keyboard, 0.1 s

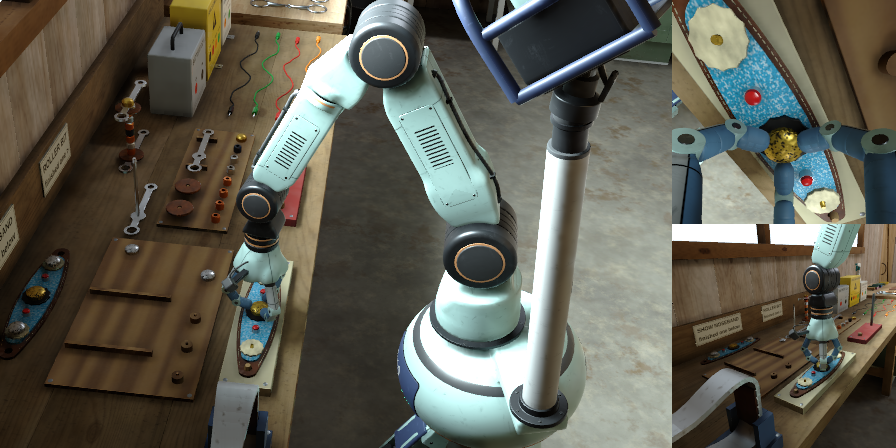R -56 1057 1185, 0 100 0, -47 1 88, 27, tips 0 -22 132, 18 11 133, -18 11 132. Base. Camera 1090, 5 59 81, 100 -8 0

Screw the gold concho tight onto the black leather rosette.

> e12 x15
